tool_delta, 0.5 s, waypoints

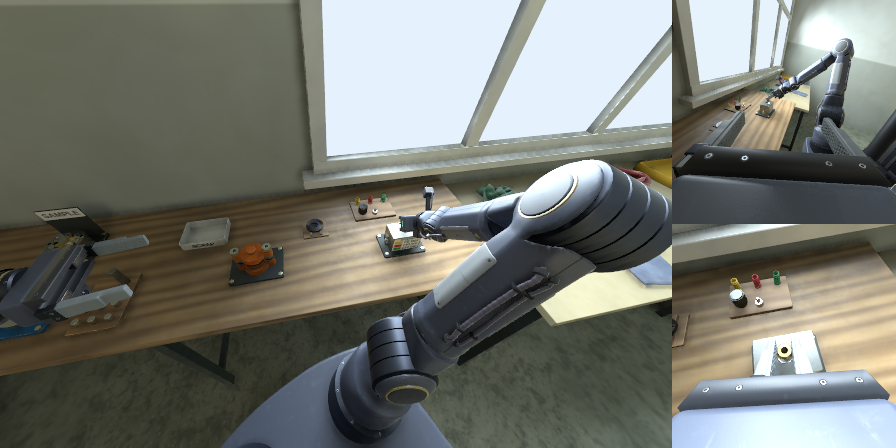R 246 551 539, -6 69 72, 100 0 9, 21. L -341 314 208, 92 7 39, 39 -12 -91, 110. Base. Camera 676, 0 72 69, 100 0 0

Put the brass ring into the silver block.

R488500512500500500479 L500500500 B500500500
